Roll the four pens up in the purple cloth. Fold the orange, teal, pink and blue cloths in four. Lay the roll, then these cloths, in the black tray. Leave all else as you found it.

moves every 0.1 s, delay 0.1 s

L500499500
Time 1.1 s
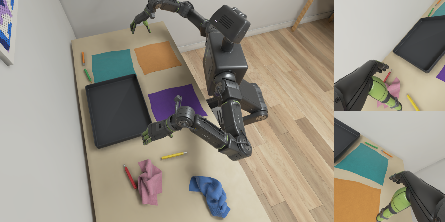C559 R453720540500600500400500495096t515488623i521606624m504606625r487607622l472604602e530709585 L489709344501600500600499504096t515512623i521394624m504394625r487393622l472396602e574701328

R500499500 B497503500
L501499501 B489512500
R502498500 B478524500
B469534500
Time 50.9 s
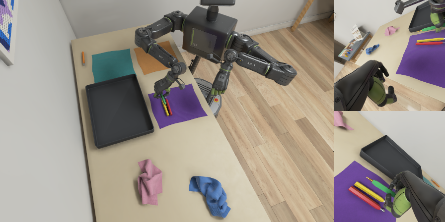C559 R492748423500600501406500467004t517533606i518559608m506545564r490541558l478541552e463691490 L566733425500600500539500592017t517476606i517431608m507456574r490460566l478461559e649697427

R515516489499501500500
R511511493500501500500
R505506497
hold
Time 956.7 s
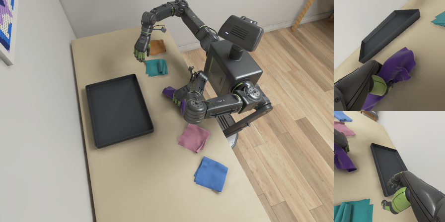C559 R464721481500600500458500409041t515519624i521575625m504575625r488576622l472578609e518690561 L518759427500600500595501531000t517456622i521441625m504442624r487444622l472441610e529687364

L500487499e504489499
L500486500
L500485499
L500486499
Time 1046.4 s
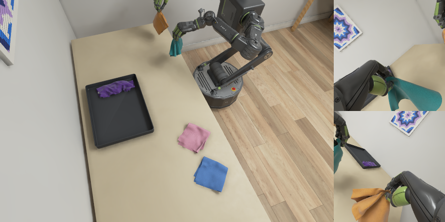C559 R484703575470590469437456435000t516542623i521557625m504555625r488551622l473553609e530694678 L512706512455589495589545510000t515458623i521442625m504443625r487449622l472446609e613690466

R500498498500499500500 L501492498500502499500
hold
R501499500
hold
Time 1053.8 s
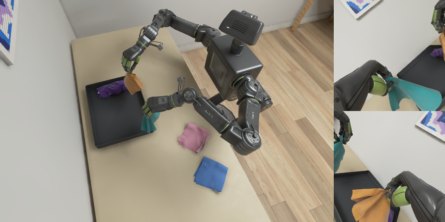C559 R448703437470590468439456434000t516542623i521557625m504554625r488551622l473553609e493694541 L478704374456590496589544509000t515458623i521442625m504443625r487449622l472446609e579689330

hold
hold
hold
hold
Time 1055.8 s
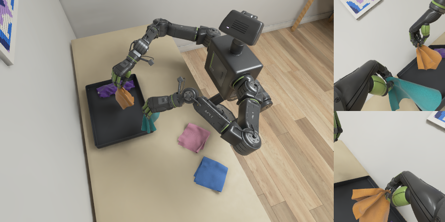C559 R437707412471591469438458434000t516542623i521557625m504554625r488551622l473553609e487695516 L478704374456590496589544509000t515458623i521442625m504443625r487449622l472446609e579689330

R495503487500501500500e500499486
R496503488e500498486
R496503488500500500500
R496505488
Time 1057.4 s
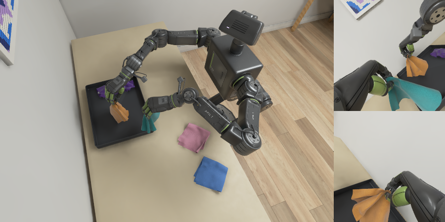C559 R431716394472591470438459433000t516542623i521557625m504554625r488551622l473553609e487697496 L478704374456590496589544509000t515458623i521442625m504443625r487449622l472446609e579689330

hold
hold
hold
hold
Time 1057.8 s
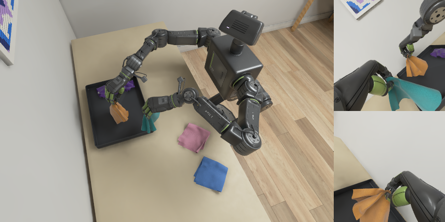C559 R431715394472591470438459433000t516542623i521557625m504554625r488551622l473553609e487697496 L478704374456590496589544509000t515458623i521442625m504443625r487449622l472446609e579689330

hold
hold
hold
hold
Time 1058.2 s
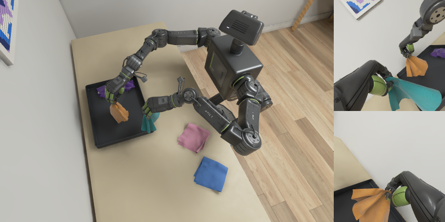C559 R431715394472591470438459433000t516542623i521557625m504554625r488551622l473553609e487697496 L478704374456590496589544509000t515458623i521442625m504443625r487449622l472446609e579689330

hold
hold
hold
hold
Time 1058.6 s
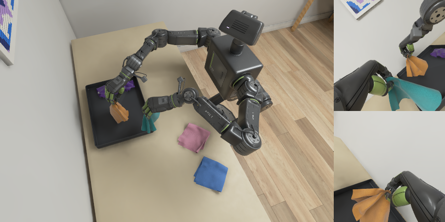C559 R431715394472591470438459433000t516542623i521557625m504554625r488551622l473553609e487697496 L478704374456590496589544509000t515458623i521442625m504443625r487449622l472446609e579689330

hold
hold
hold
hold
R502499503
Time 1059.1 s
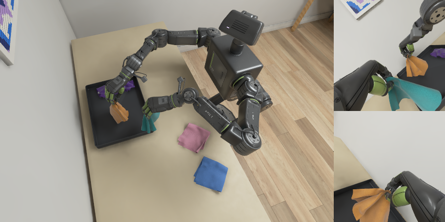C559 R431715394472591470438459433000t516542623i521557625m504554625r488551622l473553609e487697496 L478704374456590496589544509000t515458623i521442625m504443625r487449622l472446609e579689330

R504501505
R506503507499500501500
R508505508
R509505509
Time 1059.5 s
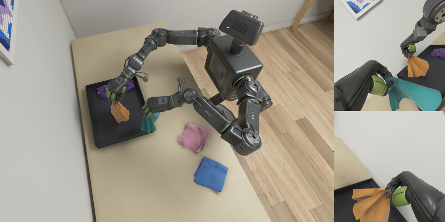C559 R433717396471591470438458434000t516542623i521557625m504554625r488551622l473553609e486698500 L478704374456590496589544509000t515458623i521442625m504443625r487449622l472446609e579689330

R509504509499500500500
R509503509
R509503509499500501500e499501511
R509503510e499500511
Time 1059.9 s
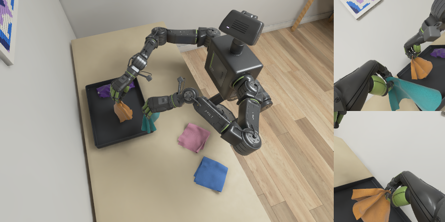C559 R436719399471590469438457434000t516542623i521557625m504554625r488551622l473553609e486700504 L478704374456590496589544509000t515458623i521442625m504443625r487449622l472446609e579689330

R509503510e500501512
R508504509
R509505508499500500500
R509503508
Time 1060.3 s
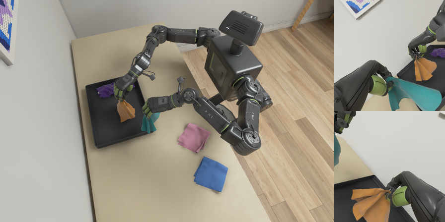C559 R440721403470590468438456435000t516542623i521557625m504554625r488551622l473553609e486701510 L478704374456590496589544509000t515458623i521442625m504443625r487449622l472446609e579689330

R508505509499500501500
R508505509
R508506508499500501500
R507506508
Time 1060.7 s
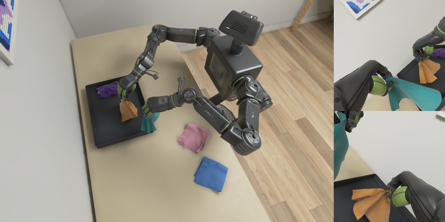C559 R443724406469589467439455435000t516542623i521557625m504554625r488551622l473553609e486703514 L478704374456590496589544509000t515458623i521442625m504443625r487449622l472446609e579689330

R508506507
R508506507499500501500
R508507508
R507507508499500501500
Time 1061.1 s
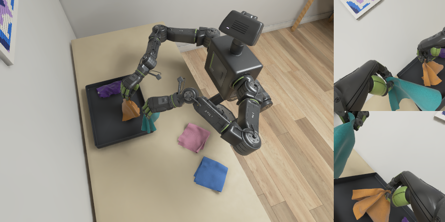C559 R446727409468588466439453436000t516542623i521557625m504554625r488551622l473553609e486706518 L478704374456590496589544509000t515458623i521442625m504443625r487449622l472446609e579689330

R506507507499500501500
R507508506
R507508506499500501500
R505507506
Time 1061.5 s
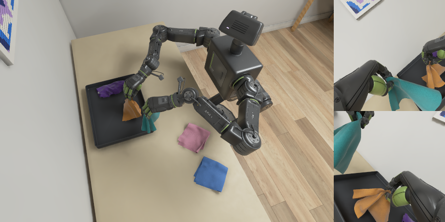C559 R448731411467587465440451436000t516542623i521557625m504554625r488551622l473553609e487709521 L478704374456590496589544509000t515458623i521442625m504443625r487449622l472446609e579689330

R504504504
hold
R501500501
hold
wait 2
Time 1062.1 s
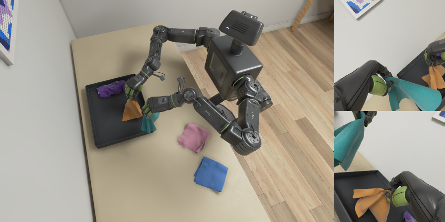C559 R449733413466587464440451437000t516542623i521557625m504554625r488551622l473553609e487711523 L478704374456590496589544509000t515458623i521442625m504443625r487449622l472446609e579689330

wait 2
R501500501
R501503501
R500506501499499500500
R500507502
R499506503500498501500
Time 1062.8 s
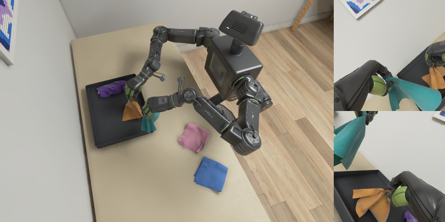C559 R449735413466587463441450437000t516542623i521557625m504554625r488551622l473553609e487712523 L478704374456590496589544509000t515458623i521442625m504443625r487449622l472446609e579689330

R499506504500496501500
R496504505500494500500e501494507
R494502505500492500500
R493500506500492500500
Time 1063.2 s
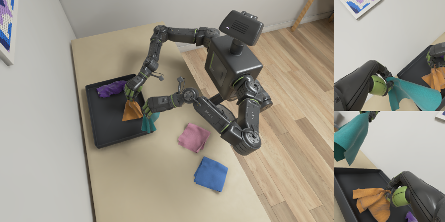C559 R448737414468587461446450432000t516542623i521557625m504554625r488551622l473553609e488712526 L478704374456590496589544509000t515458623i521442625m504443625r487449622l472446609e579689330

R494501506500492499500
R493500506500491499500
R493500506500491500500
R494500505500491500500
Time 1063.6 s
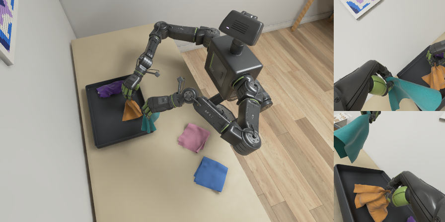C559 R445738416474587458455451426000t516542623i521557625m504554625r488551622l473553609e489708529 L478704374456590496589544509000t515458623i521442625m504443625r487449622l472446609e579689330

R494500505499492500500
R493500505500492500500
R492500505500492500500e500487498
R493498504499494500500e500497499
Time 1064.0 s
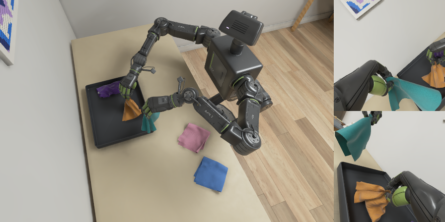C559 R442739418480587455464451421000t516542623i521557625m504554625r488551622l473553609e489702530 L478704374456590496589544509000t515458623i521442625m504443625r487449622l472446609e579689330

R496498503499496500500e500505500
R499500502500497500500
R501498501
hold
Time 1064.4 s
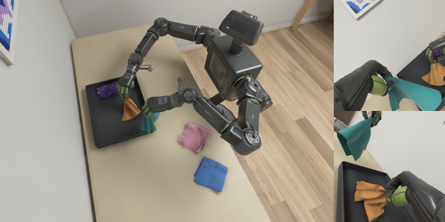C559 R440738419482587453469450419000t516542623i521558625m504554625r488551622l473553609e489703530 L478704374456590496589544509000t515458623i521442625m504443625r487449622l472446609e579689330

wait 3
R501499500
hold
hold
R501499500
hold
hold
R503500502500501500500
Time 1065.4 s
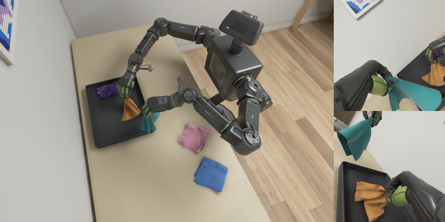C559 R440738419482587453469450419000t516542623i521558625m504554625r488551622l473553609e489703529 L478704374456590496589544509000t515458623i521442625m504443625r487449622l472446609e579689330

R505500503
R506499505500502500500
R508501506500502500500
R508501506500502500500
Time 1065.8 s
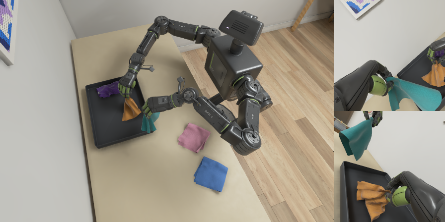C559 R441739420481587454467450420000t516542623i521557625m504554625r488551622l473553609e489700531 L478704374456590496589544509000t515458623i521442625m504443625r487449622l472446609e579689330

R508502506500502500500
R508502506
R508502507500501500500e502496505
R508503507500502500500e502500506
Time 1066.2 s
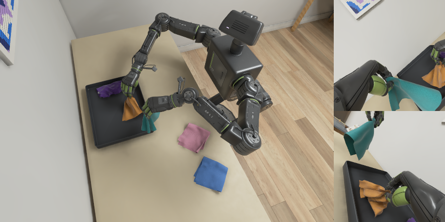C559 R444740423480587454465450421000t516542623i521557625m504554625r488551622l473553609e490697533 L478704374456590496589544509000t515458623i521442625m504443625r487449622l472446609e579689330

R508503506500502500500
R507504507
R505504507500501500500
R506505506499501501500
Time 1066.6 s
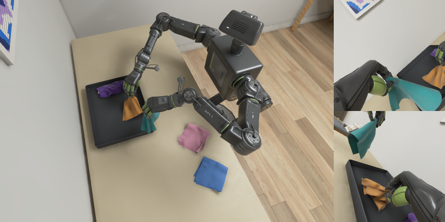C559 R447742426479587455463450421000t516542623i521557625m504554625r488551622l473553609e491699537 L478704374456590496589544509000t515458623i521442625m504443625r487449622l472446609e579689330

R505505507499502501500
R505505507
R504505507
R504505506499500500500
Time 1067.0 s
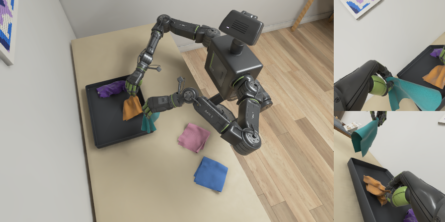C559 R449745428478586454462449423000t516542623i521557625m504554625r488551622l473553609e493705541 L478704374456590496589544509000t515458623i521442625m504443625r487449622l472446609e579689330

R503506506
R503506507
R503505507
R502506506499500501500
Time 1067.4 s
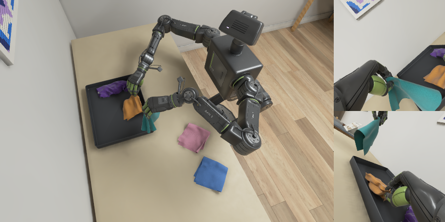C559 R450748431478586454462448423000t516542623i521557625m504554625r488551622l473553609e494708544 L478704374456590496589544509000t515458623i521442625m504443625r487449622l472446609e579689330

R501506506
R501507507
R501506506
R501505505
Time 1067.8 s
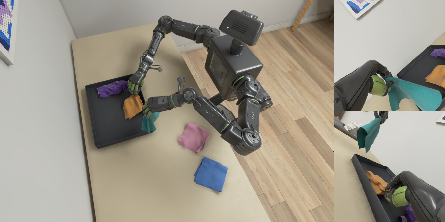C559 R450751434477585453463447424000t516542623i521557625m504554625r488551622l473553609e496710546 L478704374456590496589544509000t515458623i521442625m504443625r487449622l472446609e579689330

R501503504
R501501502
hold
hold
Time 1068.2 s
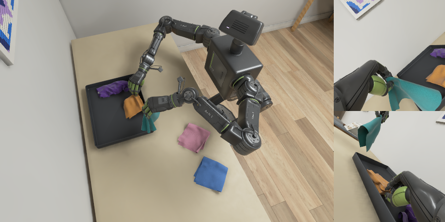C559 R450752435477585453462447424000t516542623i521557625m504554625r488551622l473553609e496711547 L478704374456590496589544509000t515458623i521442625m504443625r487449622l472446609e579689330

hold
R500495498
R498491495500501500500
R496486492501501499500 L501499500
R495483490502501499500
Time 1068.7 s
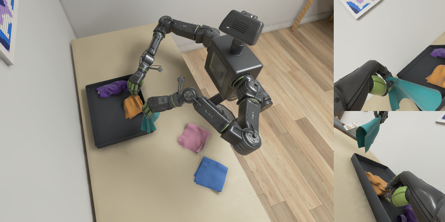C559 R449749433477586453461448424000t516542623i521557625m504554624r488551622l473553609e495709545 L478704374456590496589544509000t515458623i521442625m504443625r487449622l472446609e579689330

R495480488502501499500
R495481489502501499500
R495481489502501500500
R495481489502501500500e495483486
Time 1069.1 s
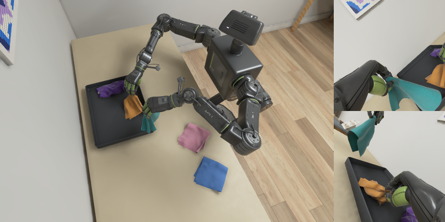C559 R447742428478587456460451423000t516542623i521557625m504554624r488551622l473553609e493703541 L478704374456590496589544509000t515458623i521442625m504443625r487449622l472446609e579689330

R494482489502501499500e495482484
R494481488e496481484
R494481488501501499500e497485486
R494479488501501499500e497485484
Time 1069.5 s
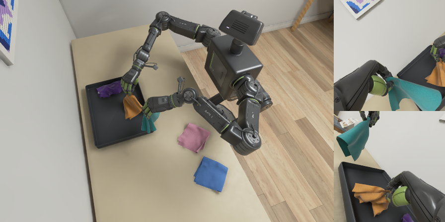C559 R443733422478588459458453422000t516542623i521557625m504554624r488551622l473553609e490694533 L478704374456590496589544509000t515458623i521442625m504443625r487449622l472446609e579689330

R494479489502501499500
R494479489
R494479488501500500500
R494479488501500500500
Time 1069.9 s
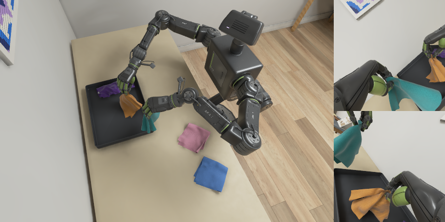C559 R441726418479589461457455422000t516542623i521557625m504554624r488551622l473553609e490689528 L478704374456590496589544509000t515458623i521442625m504443625r487449622l472446609e579689330

R493479488501501499500
R492481487501501499500
R491483486501500500500
R491486484
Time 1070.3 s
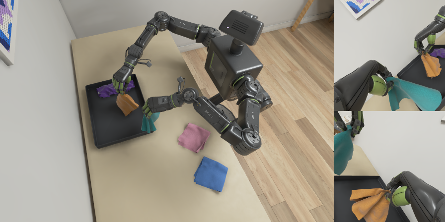C559 R437718412480590463456457421000t516542623i521557625m504554624r488551622l473553609e489687521 L478704374456590496589544509000t515458623i521442625m504443625r487449622l472446609e579689330

R490490484
R489492484
R488493484498501501500
R488495483
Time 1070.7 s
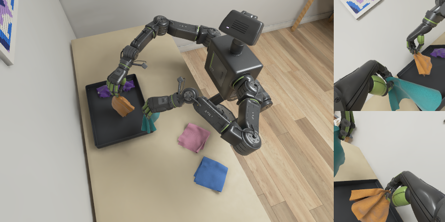C559 R432714404479590462456457421000t516542623i521557625m504554624r488551622l473553609e487687509 L478704374456590496589544509000t515458623i521442625m504443625r487449622l472446609e579689330

R488495484498500502500
R489496484498500502500
R489497485498500501500
R489497485498500501500
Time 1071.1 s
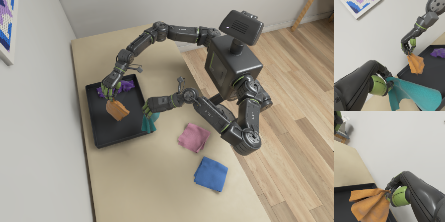C559 R427712397478589460457455422000t516542623i521557625m504554624r488551622l473553609e487690501 L478704374456590496589544509000t515458623i521442625m504443625r487449622l472446609e579689330

R491498488498500501500
R494498491
R494500493499500501500
R494500493
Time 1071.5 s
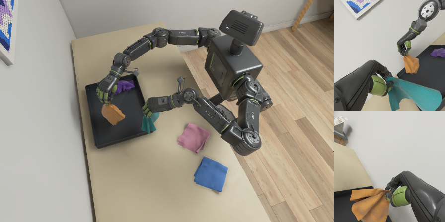C559 R423712391477588459457453423000t516542623i521557625m504554624r488551622l473553609e488693492 L478704374456590496589544509000t515458623i521442625m504443625r487449622l472446609e579689330

R494501493498501501500
R495502493
R495503494499500501500
R496503494499500501500
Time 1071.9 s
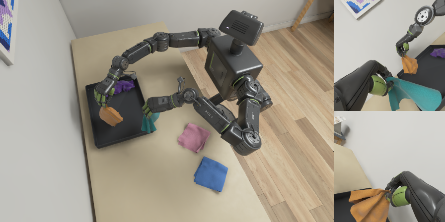C559 R420713388476587457457451424000t516542623i521557625m504554624r488551622l473553609e489695486 L478704374456590496589544509000t515458623i521442625m504443625r487449622l472446609e579689330

R497504496
R498503498
hold
hold
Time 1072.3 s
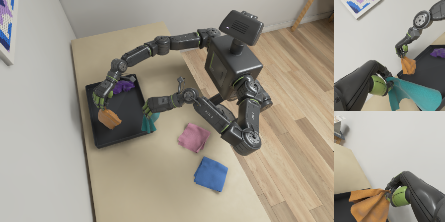C559 R419715386476587457458450424000t516542623i521557625m504554624r488551622l473553609e491697481 L478704374456590496589544509000t515458623i521442625m504443625r487449622l472446609e579689330

hold
R501499502
hold
R501498502
R501498503
